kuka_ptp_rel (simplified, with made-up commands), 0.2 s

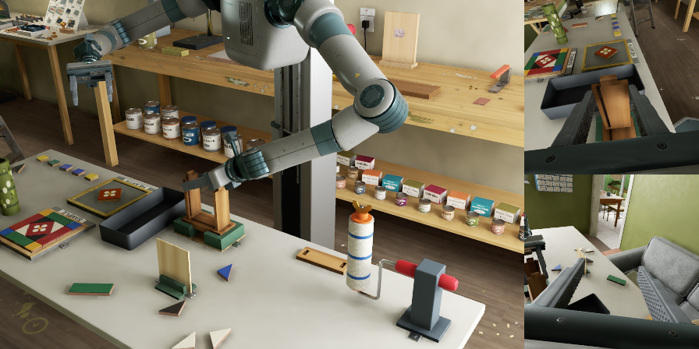R joints 51 53 -63 116 -81 25 -34, 592 -65 377, 32 90 -29, 94 -33 0, 83. L joints 25 69 -71 118 130 -15 91, 424 187 157, 29 -84 -46, -95 -32 0, 52. Torso joints 888. Base. Camera 1081 1498 880, -51 -74 -44, -82 57 -3

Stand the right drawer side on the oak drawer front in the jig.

L: PTP_REL {A1 -0.42, A2 -0.51, A3 0.13, A4 -0.67, A5 -0.05, A6 -0.04, A7 -0.53}
L: GRIP(42.5)
